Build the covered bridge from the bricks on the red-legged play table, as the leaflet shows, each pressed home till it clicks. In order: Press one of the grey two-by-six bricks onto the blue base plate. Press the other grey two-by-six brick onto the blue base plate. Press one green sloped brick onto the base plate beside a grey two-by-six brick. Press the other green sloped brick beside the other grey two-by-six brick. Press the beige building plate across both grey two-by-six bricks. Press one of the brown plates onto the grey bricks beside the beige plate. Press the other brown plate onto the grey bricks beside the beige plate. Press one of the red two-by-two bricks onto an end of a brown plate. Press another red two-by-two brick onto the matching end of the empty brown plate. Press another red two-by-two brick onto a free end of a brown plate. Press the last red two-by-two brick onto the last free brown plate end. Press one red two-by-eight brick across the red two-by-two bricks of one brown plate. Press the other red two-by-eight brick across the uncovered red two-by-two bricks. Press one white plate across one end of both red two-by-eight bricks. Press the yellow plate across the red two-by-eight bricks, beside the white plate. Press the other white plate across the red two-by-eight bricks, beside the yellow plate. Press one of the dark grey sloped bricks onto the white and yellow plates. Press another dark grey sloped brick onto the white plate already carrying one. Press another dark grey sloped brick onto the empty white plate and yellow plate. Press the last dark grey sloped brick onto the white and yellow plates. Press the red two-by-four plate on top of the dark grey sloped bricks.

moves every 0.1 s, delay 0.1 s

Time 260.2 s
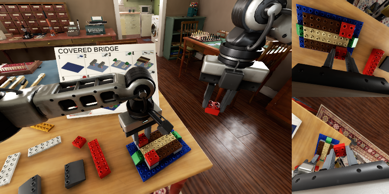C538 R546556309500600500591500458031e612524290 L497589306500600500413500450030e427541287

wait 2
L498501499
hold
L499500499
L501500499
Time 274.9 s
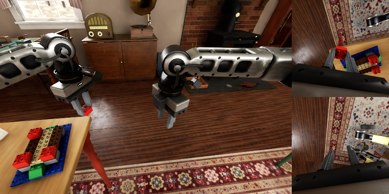C538 R517581318500600500550500414039e591527308 L445576328500600500465500406030e401533277

B488500568
L500500500 B490500560
R501500500 B492500550
B493499539
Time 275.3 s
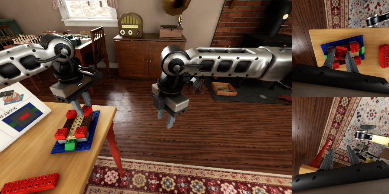C538 R517581318500600500551500414039e590527309 L445576328500600500465500406030e401533276

L501500501 B495499526
B498500512
R501500500500501500500 L502500501
hold
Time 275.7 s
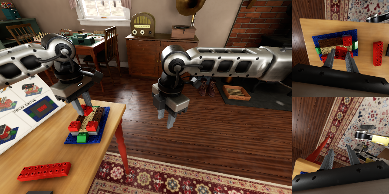C538 R517581318500600500551500414039e589527310 L445576328500600500465500406030e400533274

hold
hold
hold
L501503507500496500500
L503506515500491500500
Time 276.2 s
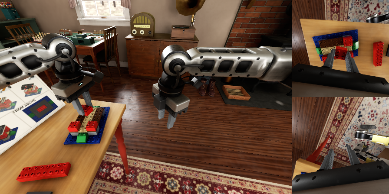C538 R517581318500600500550500414039e589527310 L446576329500600500465500406030e401533274

L505510523500487500500
L505513527500484500500
L505516528500483500500
L505517525501483500500
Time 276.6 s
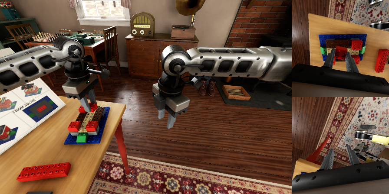C538 R517581318500600500550500414039e589527310 L447580337500600499482500402030e407534278

L503516517501487500500
L502513509501491500500
L501508504
L500502502500498500500
